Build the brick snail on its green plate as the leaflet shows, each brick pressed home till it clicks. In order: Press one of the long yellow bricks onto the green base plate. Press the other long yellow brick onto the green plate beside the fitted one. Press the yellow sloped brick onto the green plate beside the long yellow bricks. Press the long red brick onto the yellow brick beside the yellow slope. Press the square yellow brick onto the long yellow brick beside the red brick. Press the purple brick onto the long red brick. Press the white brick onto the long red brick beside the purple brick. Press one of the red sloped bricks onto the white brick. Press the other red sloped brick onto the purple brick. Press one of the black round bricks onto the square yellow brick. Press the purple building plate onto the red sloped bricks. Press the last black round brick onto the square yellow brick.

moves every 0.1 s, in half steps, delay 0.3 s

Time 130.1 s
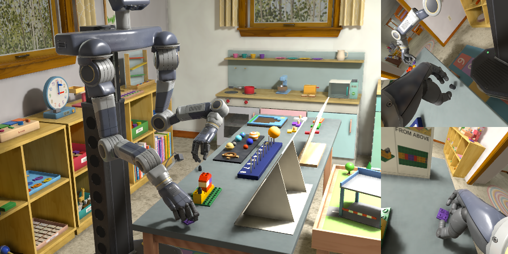C516 R493675586523596518561500421027t516518606i516575607m506543574r490540566l479539559e420634660 L507663706499600492566507575028t515475624i524432625m506432625r490460566l479461560e464634760

hold
R500500502t500504500i500496501
hold
Rt501504500i501495500
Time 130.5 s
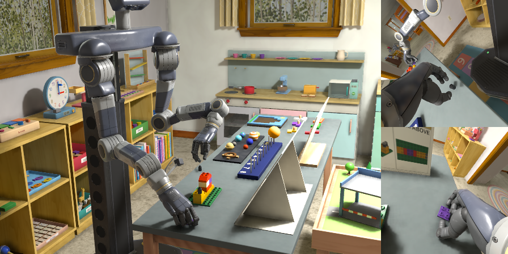C516 R493678586523596518561500421027t516518606i516575607m506543574r490540566l479539559e420634660 L507663706499600492566507575028t515475624i524432625m506432625r490460566l479461560e464634760

Rt501503500i501495500
Ri501495500
Ri500495500
Rt500503500i500495500
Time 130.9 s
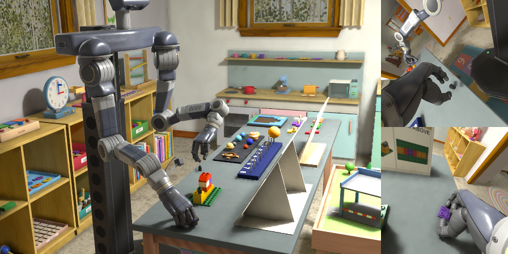C516 R493678586523596518561500421021t517522606i517571608m506543574r490540566l479539559e420634660 L507663706499600492566507575028t515475624i524432625m506432625r490460566l479461560e464634760

Rt500503499i501497498
Rt500511496i502489494m500500498r500500498l500500498
Rt502519492i504482489m500500497r500500497
Rt502522491i504479488m500500497r500500497l500500497
Rt502523490i502477487m500500497r500500497
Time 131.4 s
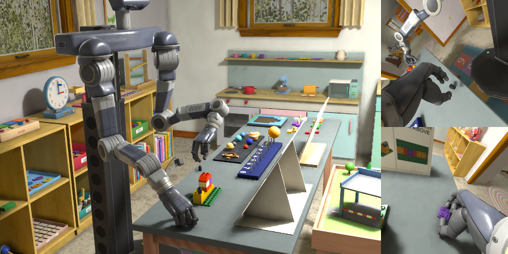C516 R493678586523596518561500421016t517524606i518566608m506543574r490540566l479539559e420634660 L507663706499600492566507575028t515475624i524432625m506432625r490460566l479461560e464634760

Rm500500497r500500497l501501498
R498502500m500500497r500500497l501501498
Rt503523489m500500497r500500497l500501498
hold
